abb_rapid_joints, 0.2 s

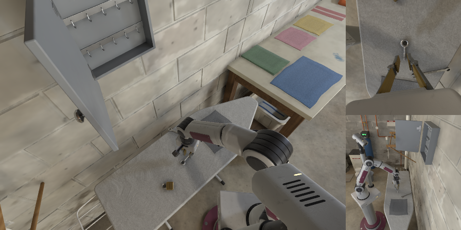R joints -52 22 109 0 49 75, 304 368 943, 0 1 -100, 38 92 1, 25. Camera -91 336 1892, 56 12 -82, 10 -99 -7
MoveAbsJ [-52.3,21.7,108.5,0.1,49.3,74.7], vmax, fine, tool0;
g_MoveTo 24.6;

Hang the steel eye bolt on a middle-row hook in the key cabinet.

MoveAbsJ [-52.1,24.0,106.0,0.2,50.0,75.6], vmax, fine, tool0;
g_MoveTo 24.0;
